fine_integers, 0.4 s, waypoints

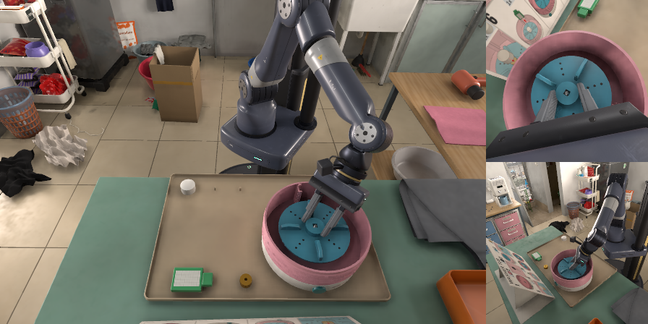R 439 392 91, 55 -10 -83, -20 -98 -1, 41. Base. Camera 835 447 652, -59 -38 -71, -56 83 2
43886,39169,9076,29433,-3006,9027,4117,0,0,0

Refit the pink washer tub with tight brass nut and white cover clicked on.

43886,39169,8076,29423,-2991,9041,3158,-30,-3,-1
